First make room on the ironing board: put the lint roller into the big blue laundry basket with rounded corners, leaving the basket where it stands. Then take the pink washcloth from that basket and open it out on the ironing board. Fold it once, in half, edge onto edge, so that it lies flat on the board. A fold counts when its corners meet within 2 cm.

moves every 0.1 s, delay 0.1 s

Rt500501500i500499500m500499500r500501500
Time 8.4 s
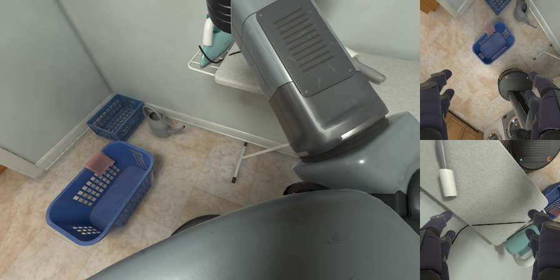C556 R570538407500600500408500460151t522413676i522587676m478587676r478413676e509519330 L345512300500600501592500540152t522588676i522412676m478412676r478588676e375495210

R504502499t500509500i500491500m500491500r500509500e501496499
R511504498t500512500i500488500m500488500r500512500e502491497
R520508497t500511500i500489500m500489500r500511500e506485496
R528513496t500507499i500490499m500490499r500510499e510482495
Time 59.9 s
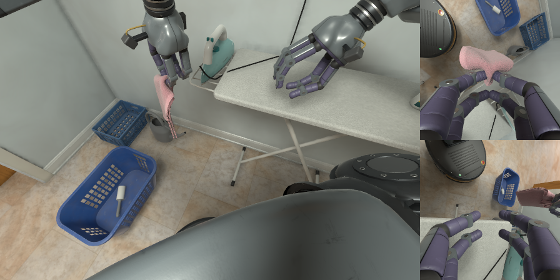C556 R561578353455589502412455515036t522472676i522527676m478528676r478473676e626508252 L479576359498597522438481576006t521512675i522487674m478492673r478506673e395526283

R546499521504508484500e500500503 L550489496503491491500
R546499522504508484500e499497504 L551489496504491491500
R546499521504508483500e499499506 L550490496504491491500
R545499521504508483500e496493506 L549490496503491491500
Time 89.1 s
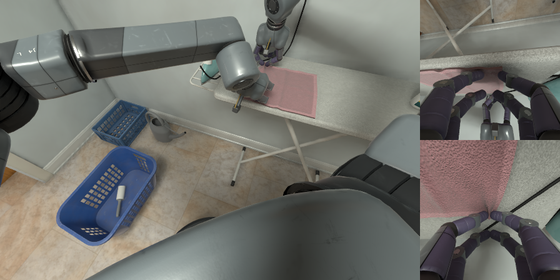C556 R560603427515591539407500537002t522488675i522510674m478507674r478492674e604512316 L538602373537571560415500553020t522521674i522482674m478487672r478513673e415540297

L499503501t500496500m500504500
Lt500499500i500502500m500500501r500500501
Lt500500501i500500501m500498502r500502502
Li500499501m500497502r500503502
Lt500499500i500500501m500499501r500500501
Lt500496499i500506499m500505499r500494499
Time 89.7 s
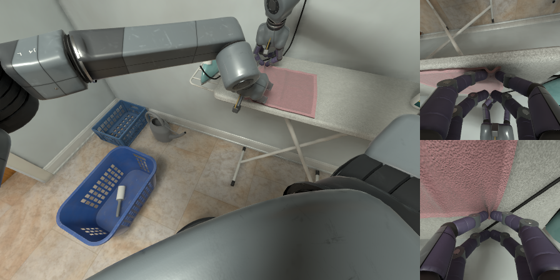C556 R560603427515591539407500537002t522488675i522510674m478507674r478492674e604512316 L538602373537571560415500553014t522518674i522485674m478488674r478512674e415540297

Lt500495498i500507498m500507497r500492497
Lt500495499i500508498m500507498
Lt500496499i500507498m500506498r500495498
hold
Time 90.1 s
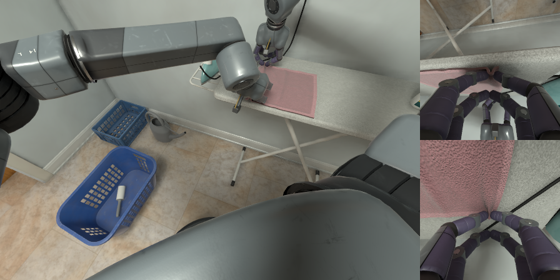C556 R560603427515591539407500537002t522488675i522510674m478507674r478492674e604512316 L538603373537571560415500553005t522513673i522489673m478492673r478507673e415540297

Lt500497499i500506498r500494498
Lr500494498
Lm500506498
R501501501 L500501501
R502496502 L501495501t500497500r500494498
R505488502 L504487502
R507476501 L508476501i500506499r500493498
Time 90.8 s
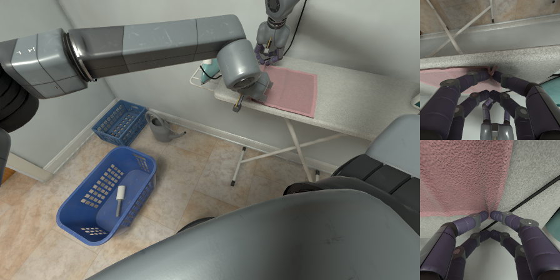C556 R561601427516591539407500537002t522488675i522510674m478507674r478492674e605512314 L539600373537571560415500553003t522512674i522490673m478492673r478508673e416539296

R509467501 L510468500t500497499m500507498
R510464501 L510464501t500496499i500507498r500492497
R508464501 L509463501m500508497
R506463501 L507462501m500509497r500492497
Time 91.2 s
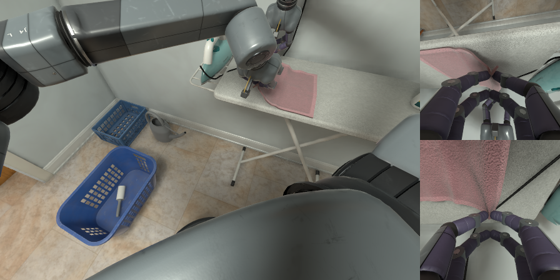C556 R565586427515591539407500537002t522488675i522510674m478507674r478492674e607509311 L543585373537571560415500553002t522513674i522491674m478492674r478507674e419534297

R505460501 L506461501t500495498i500507497e508483498
R503456500 L504456500r500491497
R501453499 L502453499
R500452499e494489496 L501452499
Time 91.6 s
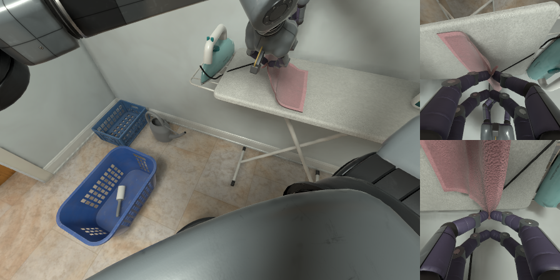C556 R567564427515591539407500537002t522488675i522510674m478507674r478492674e606505308 L545562374537571560415500553002t522512674i522491674m478492675r478507674e422527295

R500454500e493490498 L501454500t500494498i500508497m500509496
R500460500 L501459500
R500467500 L501466500
R500475500 L500475499
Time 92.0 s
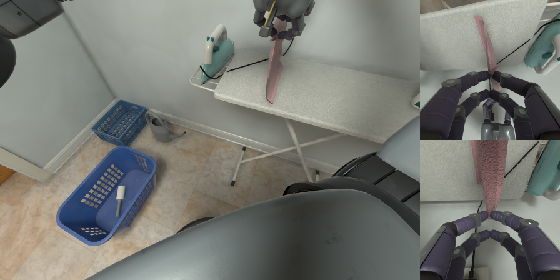C556 R567548427515591539407500537002t522488675i522510674m478507674r478492674e603500307 L546547373537571560415500553002t522512675i522491674m478492675r478507674e425520294

R500484500 L500484499
R499493500 L500493500
R500498500
hold
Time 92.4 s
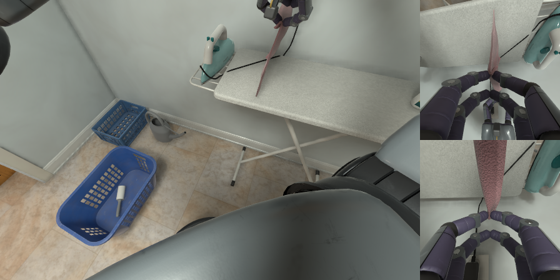C556 R567544427516591539407500537002t522488675i522510674m478507674r478492674e602499307 L546543373537571560415500553002t522512675i522491674m478492675r478507674e426519293

L500500500
hold
hold
hold
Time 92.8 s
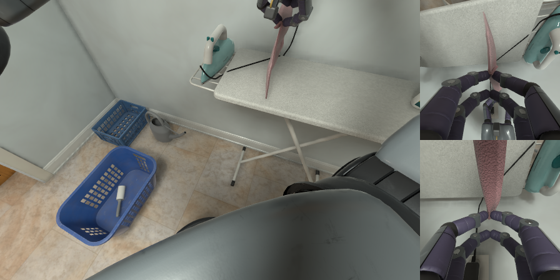C556 R567544427516591539407500537002t522488675i522510674m478507674r478492674e602499307 L546543373537571560415500553002t522512675i522491674m478492675r478507674e426519293

hold
hold
hold
hold
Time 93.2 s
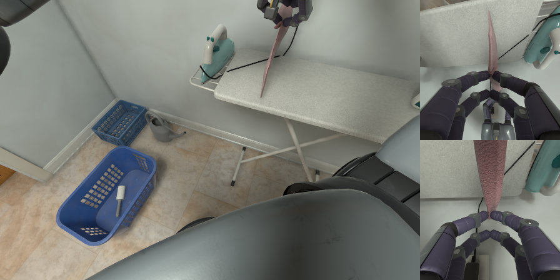C556 R567544427516591539407500537002t522488675i522510674m478507674r478492674e602499307 L546543373537571560415500553002t522512675i522491674m478492675r478507674e426519293

hold
hold
hold
hold
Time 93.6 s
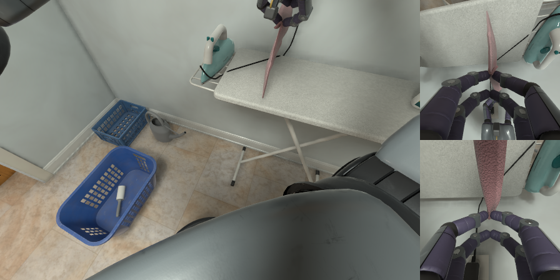C556 R567544427516591539407500537002t522488675i522510674m478507674r478492674e602499307 L546543373537571560415500553002t522512675i522491674m478492675r478507674e426519293

hold
hold
hold
hold
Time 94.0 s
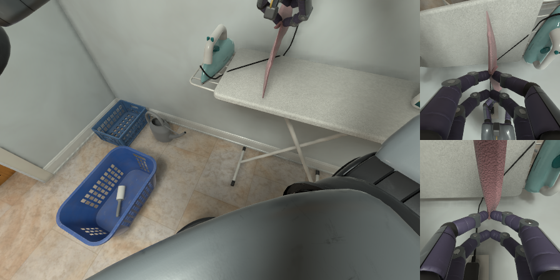C556 R567544427516591539407500537002t522488675i522510674m478507674r478492674e602499307 L546543373537571560415500553002t522512675i522491674m478492675r478507674e426519293

hold
hold
hold
hold
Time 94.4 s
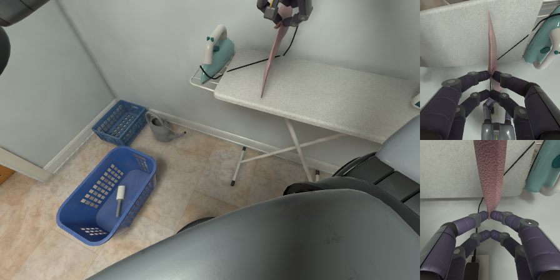C556 R567544427516591539407500537002t522488675i522510674m478507674r478492674e602499307 L546543373537571560415500553002t522512675i522491674m478492675r478507674e426519293

R503507498 L503506498
R508514497 L508514496
R513520495 L513521495
R517525493 L516525494
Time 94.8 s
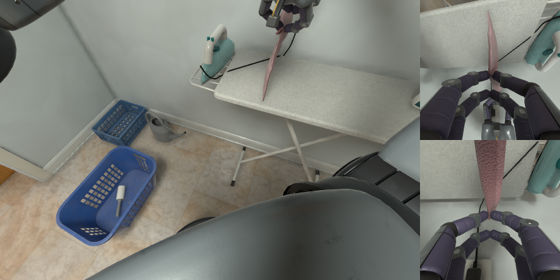C556 R571551425516591539407500537002t522488675i522510674m478507674r478492674e606501305 L550550372537571560415500552002t522512675i522491674m478492675r478507674e427520294

R520527492 L520526492
R523526491e522520491 L522527491
R525526490e523523490 L524526490
R525527490 L525526489
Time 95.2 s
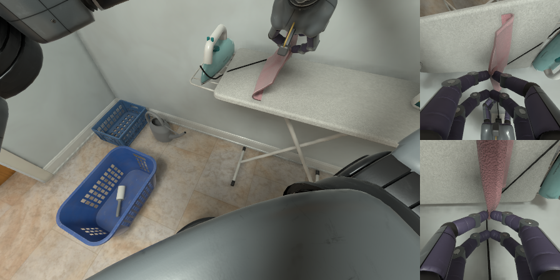C556 R580562422515591539407500537002t522488675i522510674m478507674r478492674e615510301 L559560368537571560415500552002t522512675i522491674m478492675r478507674e434523296

R525526490 L525526489
R525526489 L524526490
R525526489 L524526490
R523526490 L523526490
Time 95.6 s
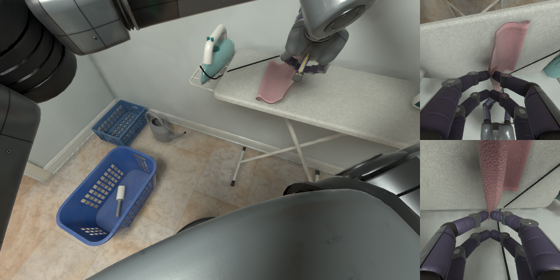C556 R592575417515591540407499537002t522488675i522510674m478507674r478492674e624522295 L571574363537571560415500552002t522512675i522491674m478492675r478507674e443525297

R517526493 L518527493
R509526496 L509526496
R495521501 L494521501
R483515506 L482515506
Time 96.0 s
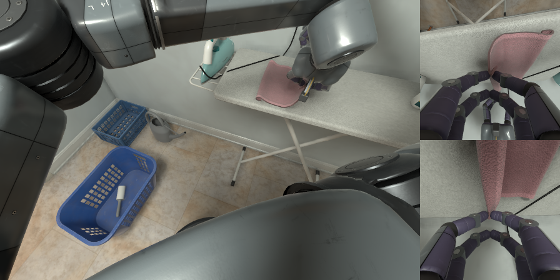C556 R595585416515591539407500537002t522488675i522510674m478507674r478492674e626526293 L574584362537571560415500552002t522512675i522491674m478492675r478507674e446529298

R479512508 L478512508
R480511507 L479510508r500490496
R481510506 L481509507
R482509507 L482509506m500510496
